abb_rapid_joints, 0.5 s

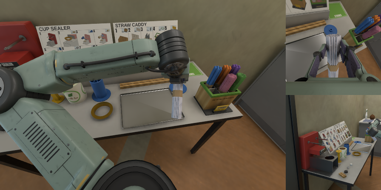R joints -50 108 58 136 -90 -71 104, 598 -230 254, 52 -45 -73, -44 -87 23, 40. Torso joints 569. Base. Camera 236 -14 550, 69 -12 -72, -17 -98 0
MoveAbsJ [-49.6,108.3,58.1,136.1,-90.3,-71.2,103.8], vmax, fine, tool0;
g_MoveTo 40.5;
Set_torso [569.4];
Set_base [0.0,0.0,0.0];

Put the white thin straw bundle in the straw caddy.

MoveAbsJ [-35.2,108.9,54.9,140.3,-71.4,-72.3,93.2], vmax, fine, tool0;
g_MoveTo 38.6;
Set_base [0.0,0.2,0.0];
